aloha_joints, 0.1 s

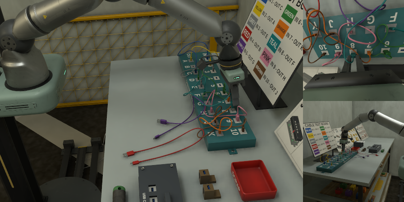R joints 11 59 -9 59 6 52 162, 732 -195 70, 16 -9 -98, 0 100 -9, 14. Torso joints 564. Camera 432 -1040 656, 3 83 -55, 100 -7 -5
[0.185, 1.036, -0.153, 1.037, 0.102, 0.902, 2.829, 0.13, 0.564]

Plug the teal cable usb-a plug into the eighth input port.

[0.202, 1.090, -0.139, 0.923, 0.115, 1.023, 2.824, 0.04, 0.564]
